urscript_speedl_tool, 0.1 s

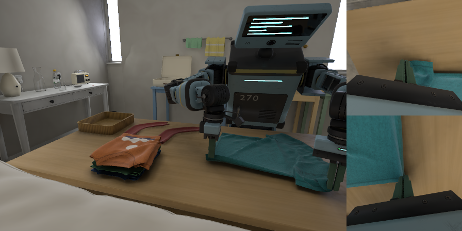R 135 317 631, 0 100 0, -31 0 -95, 2. L 420 315 447, -2 100 -4, -79 1 61, 2. Base. Camera 354, 0 27 96, 100 0 0

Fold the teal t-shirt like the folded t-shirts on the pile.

speedl(in_tool([-0.009, 0.010, 0.029, 0.00, 0.00, 0.00]), a=5) # right
rq_move(247) # right
speedl(in_tool([0.002, -0.020, 0.013, 0.00, 0.00, 0.00]), a=5) # left
rq_move(249) # left
set_base([0.000, 0.000, 0.00])
